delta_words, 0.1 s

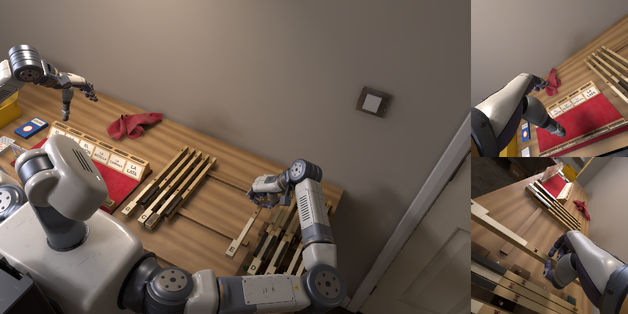R 138 933 738, -2 100 0, -90 -2 43, 2, tips 18 34 106, 18 58 108, 7 44 69, -10 41 61, -22 40 55. L -432 700 906, 0 100 0, -46 0 -89, 96, tips 15 12 123, 21 -106 124, 4 -106 125, -13 -107 122, -28 -104 102. Base. Camera 1031, 4 70 72, 100 -6 0

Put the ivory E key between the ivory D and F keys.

R right 49 down 1 near 25 tipaway 0 close 1t499502500i501498499m500500501r500500500l501499500 L right 0 B500500500
